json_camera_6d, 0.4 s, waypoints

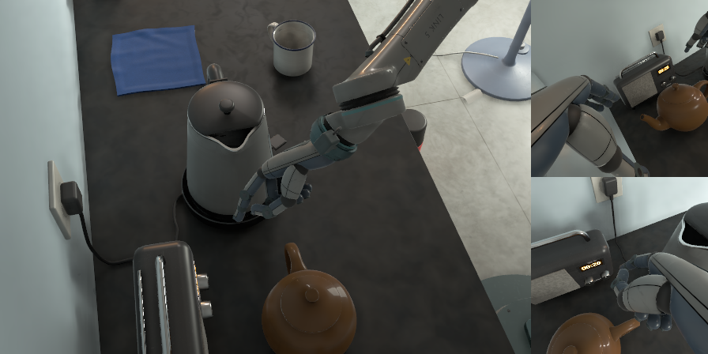R 21 68 865, -6 96 28, -83 -20 52, 0, tips 33 78 94, 29 110 115, 5 29 74, -8 26 69, -19 28 64. L 220 228 689, -28 32 91, 96 9 26, 93, tips 15 10 122, 21 -103 119, 4 -105 123, -13 -106 119, -28 -102 98. Camera 935, 0 -58 -82
{"right": {"position": [0.021, 0.068, 0.865], "rotation": [-0.556, 0.196, -0.808, -0.829, -0.203, 0.521], "gripper": 0.000, "thumb": [0.033, 0.078, 0.094], "index": [0.029, 0.110, 0.115], "middle": [0.005, 0.029, 0.074], "ring": [-0.008, 0.026, 0.069], "little": [-0.019, 0.028, 0.064]}, "left": {"position": [0.220, 0.228, 0.689], "rotation": [-0.003, -0.943, 0.334, 0.961, 0.090, 0.263], "gripper": 0.093, "thumb": [0.015, 0.010, 0.122], "index": [0.021, -0.103, 0.119], "middle": [0.004, -0.105, 0.123], "ring": [-0.013, -0.106, 0.119], "little": [-0.028, -0.102, 0.098]}}

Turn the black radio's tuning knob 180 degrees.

{"right": {"position": [-0.018, 0.124, 0.903], "rotation": [-0.643, 0.124, -0.756, -0.764, -0.187, 0.618], "gripper": 0.000, "thumb": [0.033, 0.078, 0.094], "index": [0.029, 0.110, 0.115], "middle": [0.005, 0.029, 0.074], "ring": [-0.008, 0.027, 0.069], "little": [-0.018, 0.029, 0.064]}, "left": {"position": [0.220, 0.228, 0.689], "rotation": [-0.002, -0.943, 0.332, 0.961, 0.091, 0.263], "gripper": 0.093, "thumb": [0.015, 0.010, 0.122], "index": [0.021, -0.103, 0.119], "middle": [0.004, -0.105, 0.123], "ring": [-0.013, -0.106, 0.119], "little": [-0.028, -0.102, 0.098]}}
